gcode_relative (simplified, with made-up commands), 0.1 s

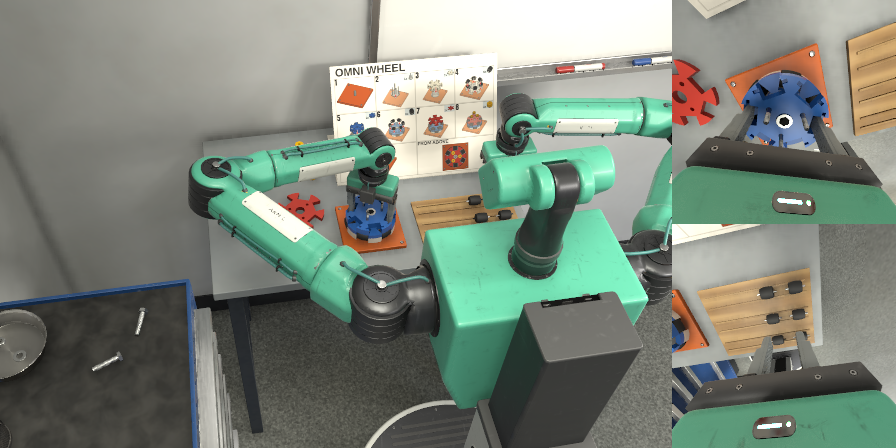R 469 -129 141, 1 0 -100, -1 -100 0, 35. L 499 168 60, 0 0 -100, -50 -87 0, 85. Base. Camera -615 450 1362, 64 -11 -76, -17 -99 1

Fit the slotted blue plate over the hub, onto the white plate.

T1 G91 G1 X0.6 Y6.2 Z-21.2 A0.0 B0.3 C0.0 S35.1
T2 G91 G1 X0.0 Y0.1 Z11.4 A0.0 B0.0 C0.5 S88.7
